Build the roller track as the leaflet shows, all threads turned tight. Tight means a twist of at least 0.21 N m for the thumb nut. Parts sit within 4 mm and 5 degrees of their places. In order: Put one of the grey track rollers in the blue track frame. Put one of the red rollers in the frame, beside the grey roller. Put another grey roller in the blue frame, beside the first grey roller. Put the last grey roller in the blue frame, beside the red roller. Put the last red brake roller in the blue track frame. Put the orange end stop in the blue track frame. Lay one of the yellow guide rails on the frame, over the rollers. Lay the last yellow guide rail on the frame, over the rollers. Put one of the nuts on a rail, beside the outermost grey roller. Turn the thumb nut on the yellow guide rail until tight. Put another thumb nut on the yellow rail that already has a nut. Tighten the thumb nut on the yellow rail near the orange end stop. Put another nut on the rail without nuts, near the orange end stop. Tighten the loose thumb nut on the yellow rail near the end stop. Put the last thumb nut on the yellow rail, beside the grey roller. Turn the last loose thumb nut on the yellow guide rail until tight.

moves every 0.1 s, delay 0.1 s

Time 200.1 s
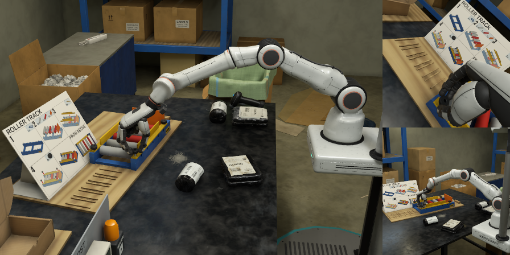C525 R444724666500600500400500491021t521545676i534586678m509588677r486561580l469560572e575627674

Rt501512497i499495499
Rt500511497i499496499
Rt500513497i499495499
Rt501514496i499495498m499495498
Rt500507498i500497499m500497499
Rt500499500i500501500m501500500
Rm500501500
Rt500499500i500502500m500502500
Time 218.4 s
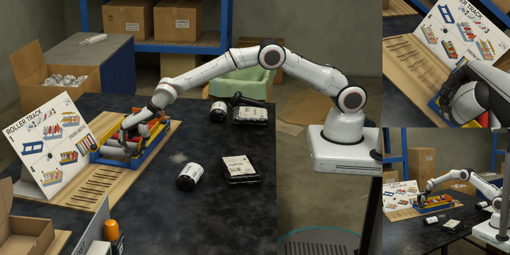C525 R444726666499600499401500511019t515547676i534584677m509588678r486558582l469559574e576626671

R501499503501508499500
R501499501500497501500
Rt513530489r500502499
hold
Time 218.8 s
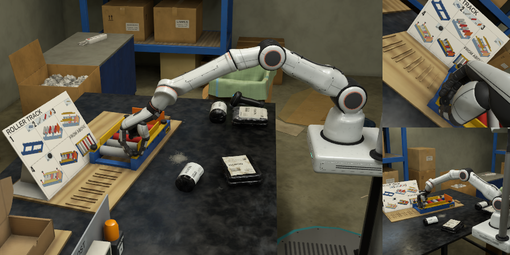C525 R444726665499600500401499515018t518546676i534584677m509588678r486560580l469560572e576626670

hold
hold
R501499501500500500500
Rt512529490i497489496m499482492
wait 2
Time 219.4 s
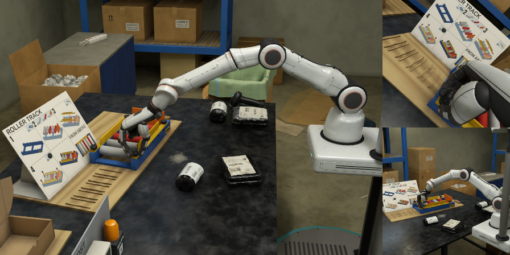C525 R444726666499600500401499512018t520547676i534584677m508588678r486561580l469560572e576626671

Rt507518495i498493498m500489496
R501499502499502500500t501503499i500499499m500498499
Rt500499500i500501500m500501500
Rt500499500i500502500m500501500
Rt500499500i500502500m500502500
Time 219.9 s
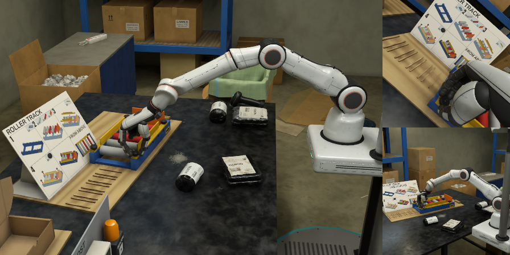C525 R444726666499600499401499513022t520544676i535586677m508590679r486561580l469560572e576626671

R501499501t500498500i500502500m500502500
Rt501493500i499508500m500507500r500498503l501498503
Rt501486500i500516501m501511500r500496505l500498505
Rt501485500i499517501m501513500r500497509l501497508
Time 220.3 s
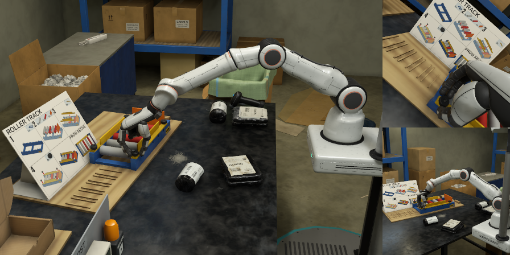C525 R444726666499600499401499514033t520539677i534592677m508595679r486560582l469558574e576626671

Ri500510500m501509499r500499507
Rt500496500r500500506l500500504
Rl500500502
Rr500500503l500500502
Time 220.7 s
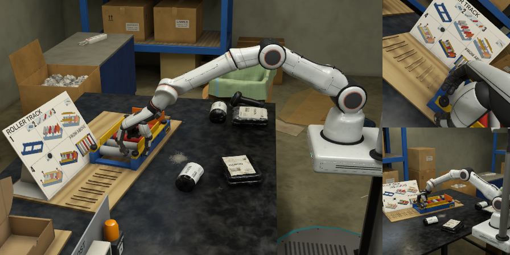C525 R444726666499600499401499514058t521527677i534606678m509606678r486558591l469557581e576626671

Rr500500503l501500502
Rl501500502
Rl501499501
Rl500499501
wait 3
R501496500
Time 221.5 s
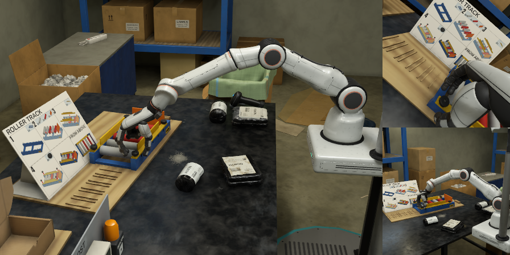C525 R444726666499600499401499514058t521527677i534606678m509606678r486557594l469555584e576626671

R501491500
R502482500
R505470500
R512462499
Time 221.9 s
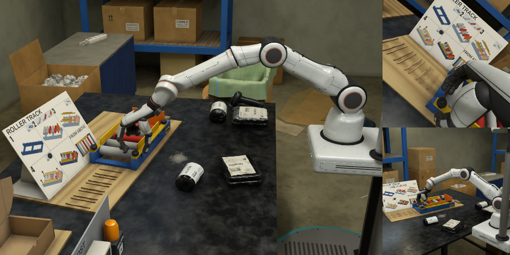C525 R444721666499600499401499514058t521527677i534606678m509606678r486557594l469555584e577624671

R526460498
R538465496500500499500
R543471495
R543477495
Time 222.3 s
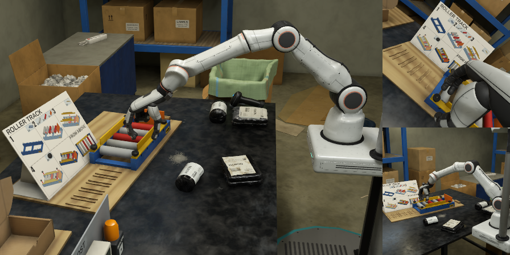C525 R456705664498600499401498514058t521527677i534606678m509606678r486558594l469555585e587610671

R537483496
R529487497
R519492499
R511496500
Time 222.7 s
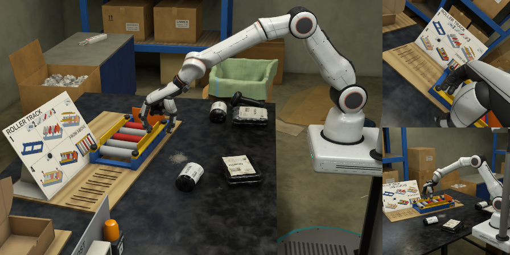C525 R470698662498600499401498514058t521527677i534606678m509606678r486557594l469555585e601597670

R505498500
hold
hold
hold
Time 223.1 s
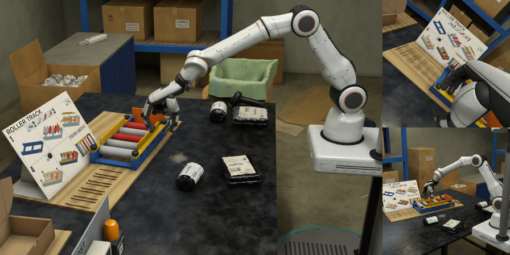C525 R472698662499600499401499514058t521527677i534606678m509606678r486558594l469555585e603595670

hold
hold
hold
hold
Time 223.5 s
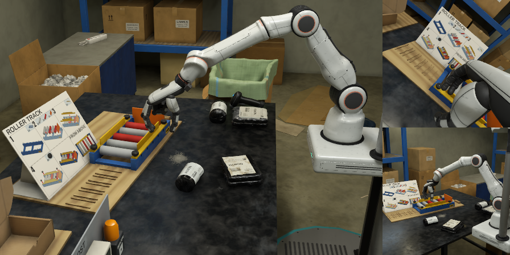C525 R472698662499600499401499514058t521527677i534606678m509606678r486558594l469555585e603595670

hold
hold
hold
hold
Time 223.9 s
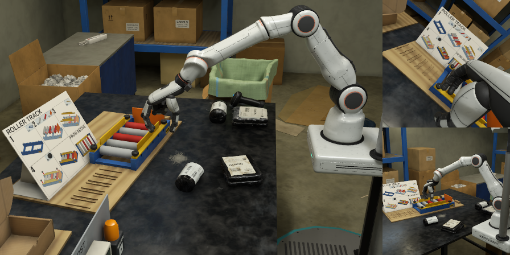C525 R472698662499600499401499514058t521527677i534606678m509606678r486558594l469555585e603595670

done
